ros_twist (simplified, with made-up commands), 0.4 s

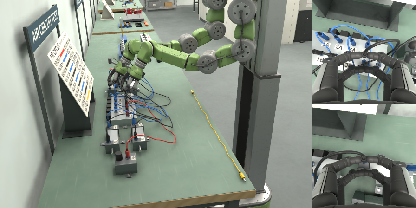R 682 -139 64, 57 10 -81, 18 -98 0, 8, tips 18 -11 130, 18 12 130, -18 3 132, -18 -6 131. L 609 12 89, 56 9 -82, 17 -98 1, 8, tips 18 13 130, 18 -11 131, -18 -5 129, -18 5 129. Base. Camera 611 1466 709, -10 -89 -44, -99 13 -4

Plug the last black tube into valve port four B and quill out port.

right_twist: {linear: {x: 0.000, y: 0.000, z: 0.000}, angular: {x: 0.00, y: 0.00, z: 0.00}}
right_gripper: {position: 0.000}
right_thumb: {thumb_x: 0.000, thumb_y: 0.000, thumb_z: 0.000}
right_index: {index_x: 0.000, index_y: 0.000, index_z: 0.000}
right_middle: {middle_x: 0.000, middle_y: 0.000, middle_z: 0.000}
right_ring: {ring_x: 0.000, ring_y: 0.000, ring_z: 0.000}
left_twist: {linear: {x: -0.032, y: -0.006, z: -0.037}, angular: {x: 0.00, y: 0.00, z: 0.00}}
left_gripper: {position: 0.000}
left_thumb: {thumb_x: 0.000, thumb_y: 0.000, thumb_z: 0.000}
left_index: {index_x: 0.000, index_y: 0.000, index_z: 0.000}
left_middle: {middle_x: 0.000, middle_y: 0.000, middle_z: 0.000}
left_ring: {ring_x: 0.000, ring_y: 0.000, ring_z: 0.000}
cmd_vel: {linear: {x: 0.000, y: 0.000}, angular: {z: 0.000}}
